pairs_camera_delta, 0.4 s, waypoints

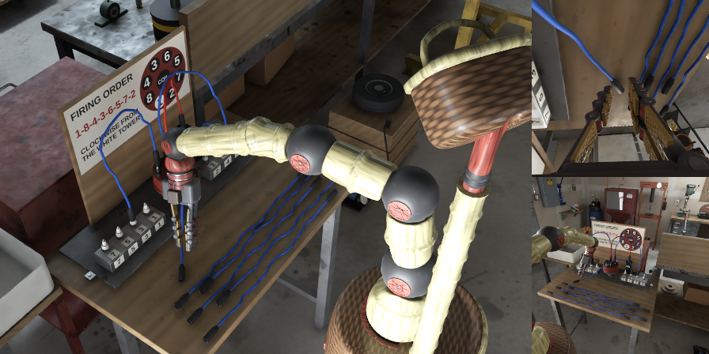R -217 170 1744, 2 92 38, 92 13 -37, 25. Base. Camera 1440, 0 -71 -70

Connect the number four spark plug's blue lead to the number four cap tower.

position x=-25 y=+26 z=-12 rotation rx=+5.8 ry=-18.1 rz=-14.4 | base forward=+0 left=+0 turn_left=+0.0
